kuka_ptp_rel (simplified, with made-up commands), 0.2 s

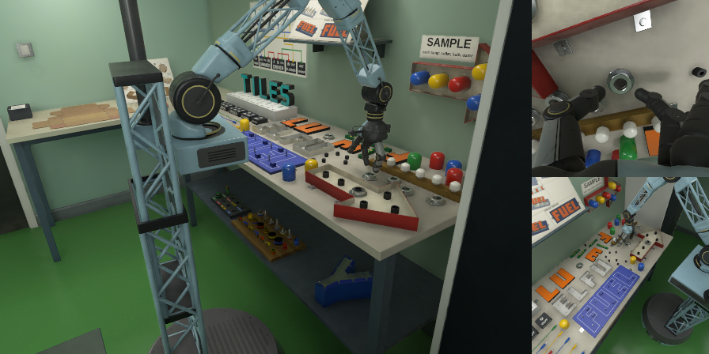R joints 4 46 5 104 -7 30 -74, 717 -3 62, 0 0 -100, 18 98 0, 50, tips 0 -38 176, 30 125 157, 0 36 178, -30 125 157. Torso joints 699. Camera -162 -1074 630, 34 84 -42, 92 -39 -4

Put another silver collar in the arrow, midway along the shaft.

PTP_REL {A1 -0.11, A2 1.03, A3 -0.12, A4 -0.06, A5 -0.15, A6 -0.94, A7 0.16}
GRIP(55.4)
SET_thumb({thumb_x 0.0, thumb_y -3.2, thumb_z 0.0})
SET_middle({middle_x 0.0, middle_y 2.8, middle_z 0.0})
